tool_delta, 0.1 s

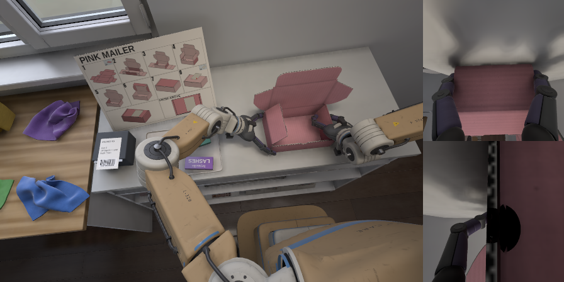R 344 770 417, -10 59 80, -99 -3 -10, 18, tips 0 -11 145, 0 23 145. L 143 776 357, 75 66 8, -11 0 99, 126, tips 0 77 144, 0 -74 146. Base. Camera 1559, -8 91 40, 100 8 0

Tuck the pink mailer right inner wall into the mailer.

R507500504500498499484t500511495i500485495 L500500500500500500494t500481506i500527507 B500500500
